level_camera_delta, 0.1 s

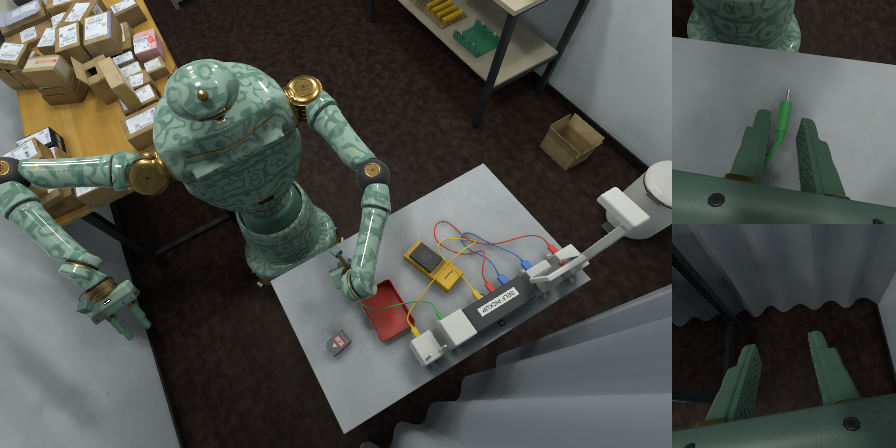R -621 926 170, 43 67 -61, -82 0 -58, 40. L -89 1063 377, -23 80 55, 93 1 38, 23. Base. Camera 1104, -10 90 43, 99 11 0

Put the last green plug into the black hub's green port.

R500500500 L496520512500500500500
